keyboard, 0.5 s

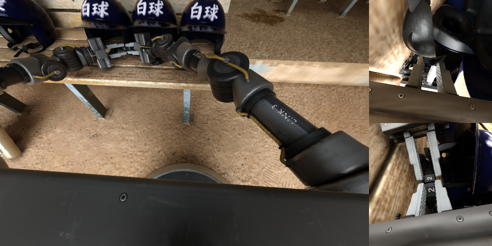R -253 346 610, -88 24 41, -8 -93 36, 18. L -286 345 602, 79 15 59, -10 -93 37, 22. Head 4 59. Camera 395, 0 86 52, 100 0 0

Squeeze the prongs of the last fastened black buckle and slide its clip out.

R> d4 f1 w2 x18 L> a7 s4 x22
